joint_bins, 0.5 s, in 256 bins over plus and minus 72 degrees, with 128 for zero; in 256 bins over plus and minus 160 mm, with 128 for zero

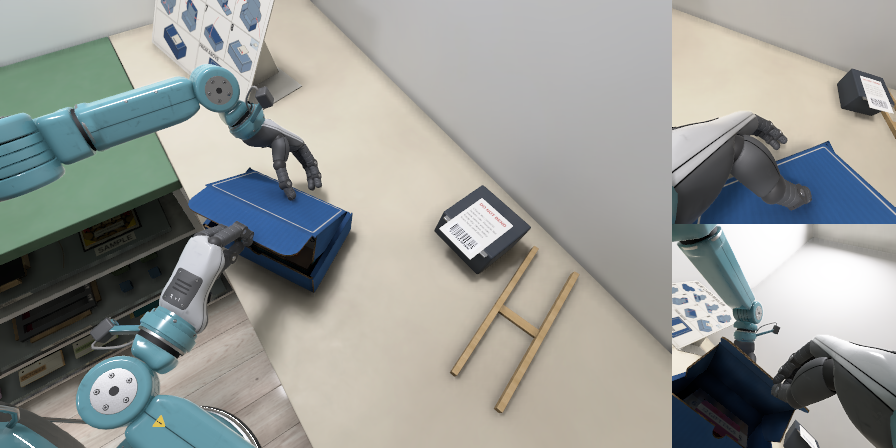R joints 51 16 -85 121 -39 -87 75, 470 37 173, 75 15 -65, 63 13 76, 0, tips 15 42 123, 21 54 124, 4 54 124. L joints 75 15 -58 41 85 -65 45, 647 74 92, -33 -74 -59, -83 -7 56, 71, tips 16 -4 124, 21 -90 126, 4 -91 125. Torso joints 287. Base. Camera 362 -215 644, 41 30 -86, 62 -78 2

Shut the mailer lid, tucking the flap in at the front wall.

125 129 121 113 106 138 145 5 127 122 131 128 131 130 128 129 130 128 128 128 128 128 128 128 197 126 129 127 128 128 128 128 128 128 128 128 128 128
